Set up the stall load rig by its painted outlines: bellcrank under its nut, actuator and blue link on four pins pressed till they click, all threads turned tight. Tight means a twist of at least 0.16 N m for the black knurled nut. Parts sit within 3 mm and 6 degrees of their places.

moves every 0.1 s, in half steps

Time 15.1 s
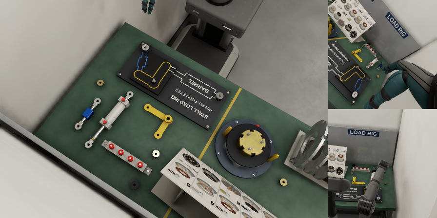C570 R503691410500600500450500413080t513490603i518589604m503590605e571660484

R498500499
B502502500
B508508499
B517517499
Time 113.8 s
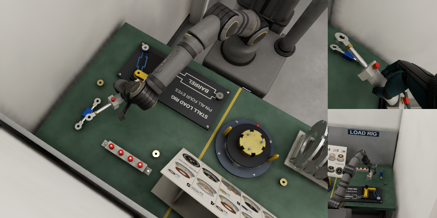C570 R477738347500600499441500581025t513520604i518557605m503558605e550680383

R560494558501546498500
R558496557500546500500
R555496553500542500500e517476525
R549496546500538500500e513480524
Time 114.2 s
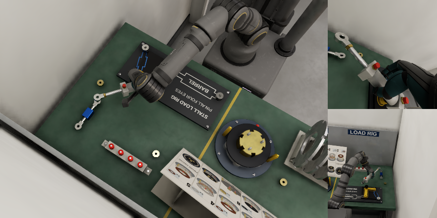C570 R487738357499600499464501593025t513520604i518557605m503558605e555675387

R538496537501530498500e510486518
R527496528501522498500
R515498516501512498500
R507496508
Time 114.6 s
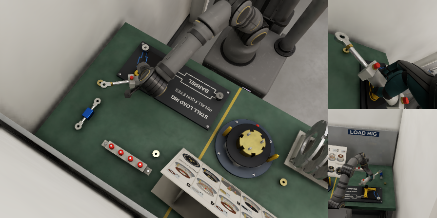C570 R493738362500600499478501598025t513520604i518557605m503558605e556672390

hold
hold
R500496500
hold
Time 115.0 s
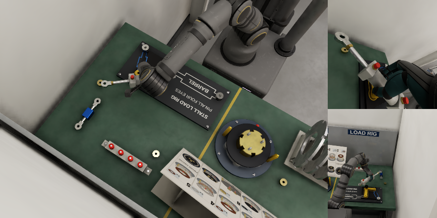C570 R493738362500600500479500598025t513520604i518557605m503558605e557672390

hold
R500496500
R500498500
hold
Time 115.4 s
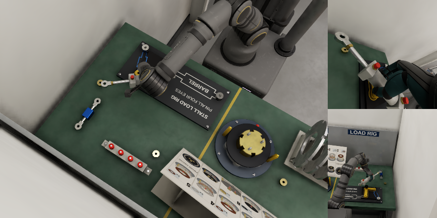C570 R493738362500600500479500598025t513520604i518557605m503558605e556672390

hold
Rt502525491i500483495
hold
hold
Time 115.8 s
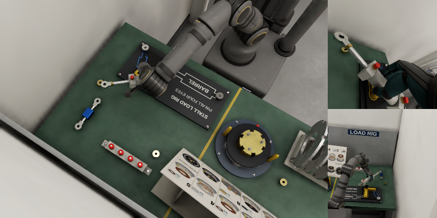C570 R493739362500600500479500598025t513520604i519557605m504558605e556672390

B500504500
B500516500
B500533500
B499546500
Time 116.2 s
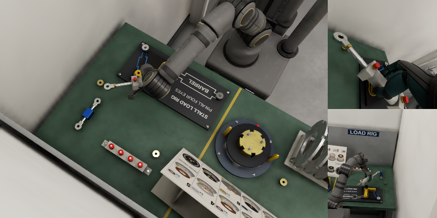C570 R498739360500600499479501598025t513520604i519557605m504558605e562672387

B499552500
B499549500
B500540500
B500524500
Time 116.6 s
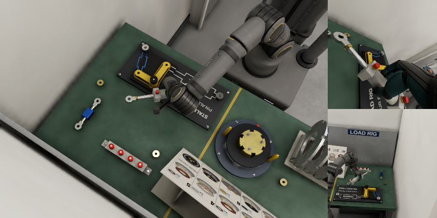C570 R515738350500600500479500598025t513520604i519557605m504558605e579672377

hold
hold
hold
Rt503525491m500490496
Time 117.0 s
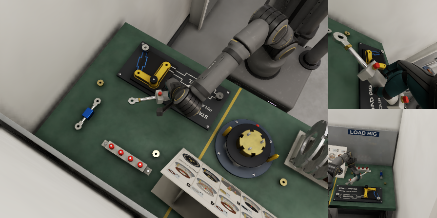C570 R517739348500600500479500598025t513520604i519557605m504558605e581672376

hold
hold
hold
R514496513500510500500
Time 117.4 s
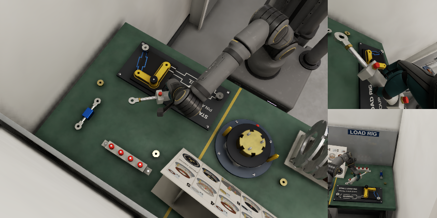C570 R517739348500600500479500598024t514520604i519557605m503558605e581672375

R528496526500520500500
R543496541500534500500
R552494550500540500500
R557496554500544500500
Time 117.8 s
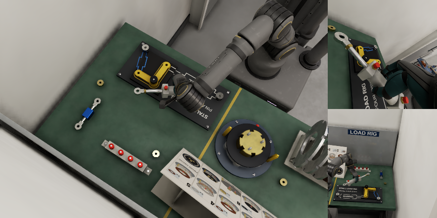C570 R524739353500600499495500600024t514520604i519557605m503558605e584670378

R560496556501546498500
R560498556501546498500
R560502556501546498500
R559508555500546500500
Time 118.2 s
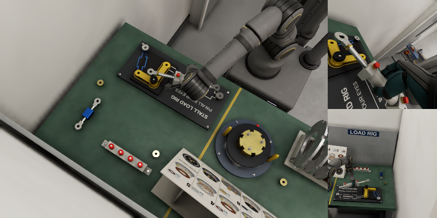C570 R534739363500600500522500598024t514520604i519557605m503558605e589666382

R559516555500546500500
R553530553501542498500
R546542545501536498500
R532546530501526498500
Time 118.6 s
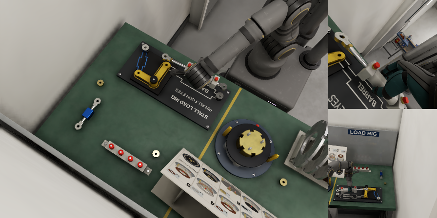C570 R544744372500600500546500589024t514520604i519557606m503558605e593664386

R519542517
R507528508500506500500
hold
R500500500
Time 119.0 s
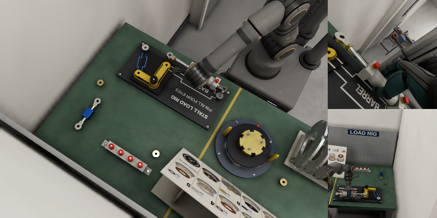C570 R546751374500600500552500585024t514520604i519557606m503558605e593664386

hold
hold
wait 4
R490508484497500492500
R483520470493500486500
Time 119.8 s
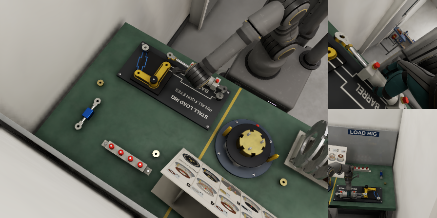C570 R546751374500600500552500586024t514520604i519557606m503558605e592664385

R481528469495500487500
R489524482497500492500
R497516492
R499510497
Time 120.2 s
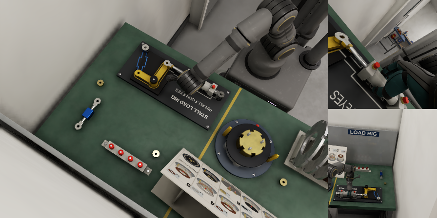C570 R544756370507600497552499586024t514520604i519557606m503558605e585668382

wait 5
R500502500t501513497i499491498m500495498
Rt499500500i500499500m500499500
Rt500499500i500501500m500501500
R500500500t500499500i500502500m500502500
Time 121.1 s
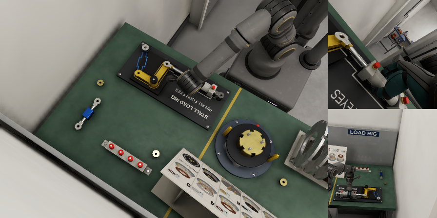C570 R544757370506600497552499586027t514519605i519558606m503559605e585668382

R500498500t500499500i500502500m500503500
R500494500t500498500i500503500m500503500
R500480500t500492500i500508500m500508500
R496462498t499489500i499511500m500511500
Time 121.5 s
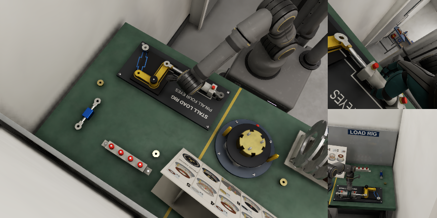C570 R544755370507600497552499586039t514513605i519565606m503566605e586668382

R489440491504494506500t499492500m500508500
R476428480506484511500
R461436469510474518500
R450452460509466519500
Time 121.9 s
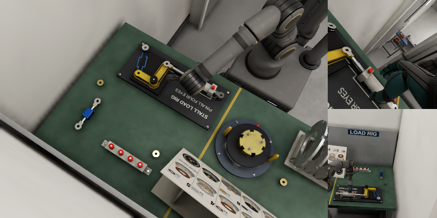C570 R539744366499600501543499590051t513508605i518571606m503571605e589666383

R441472456508462521500e489508486
R439482455508460521500
R439490455505460522500
R439494455503460523500
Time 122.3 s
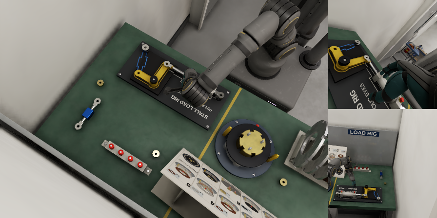C570 R530741360488599504524499597051t513507605i518571606m503571605e587668380

R439498455503460523500
R439500455501460522500
R439500455501460522500
R440500458499462522500
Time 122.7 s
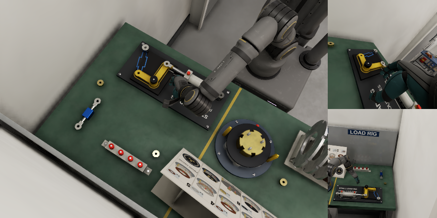C570 R517741351473596500497500600051t513507605i518571606m503571605e586669377

R447500463498466519500
R453500468498470514500
R463500475499476508500
R473500481498482504500
